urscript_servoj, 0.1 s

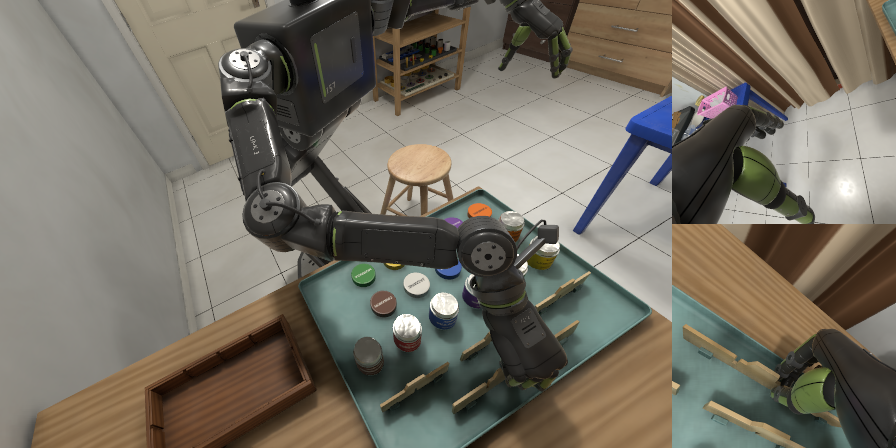R joints 66 38 -67 68 -140 67 -123, 657 -316 36, 0 1 -100, 91 -42 0, 1, tips 15 38 125, 24 54 127, 6 54 126, -10 40 66, -22 39 60. L joints 69 70 -52 127 66 -86 52, 437 281 208, 0 0 -100, -100 0 0, 96, tips 15 12 123, 21 -106 124, 4 -106 125, -13 -107 122, -28 -104 102. Torso joints 382. Base. Camera 607 -566 570, -52 45 -73, 77 62 -17
servoj([1.1514, 0.6619, -1.1685, 1.1806, -2.4444, 1.1694, -2.1476]) # right
rq_move(253) # right
set_thumb([0.015, 0.038, 0.125]) # right
set_index([0.024, 0.054, 0.127]) # right
set_middle([0.006, 0.054, 0.126]) # right
set_ring([-0.010, 0.040, 0.066]) # right
set_little([-0.022, 0.039, 0.060]) # right
servoj([1.2077, 1.2278, -0.9045, 2.2228, 1.1514, -1.5073, 0.9001]) # left
rq_move(0) # left
set_thumb([0.015, 0.012, 0.123]) # left
set_index([0.021, -0.106, 0.124]) # left
set_middle([0.004, -0.106, 0.125]) # left
set_ring([-0.013, -0.107, 0.122]) # left
set_little([-0.028, -0.104, 0.102]) # left
set_torso([0.382])
set_base([0.000, 0.000, 0.0000])

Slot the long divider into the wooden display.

servoj([1.1508, 0.6622, -1.1688, 1.1815, -2.4441, 1.1697, -2.1471]) # right
rq_move(255) # right
set_thumb([0.016, 0.046, 0.122]) # right
set_index([0.023, 0.050, 0.125]) # right
set_middle([0.006, 0.052, 0.124]) # right
set_ring([-0.010, 0.040, 0.063]) # right
set_little([-0.021, 0.039, 0.057]) # right
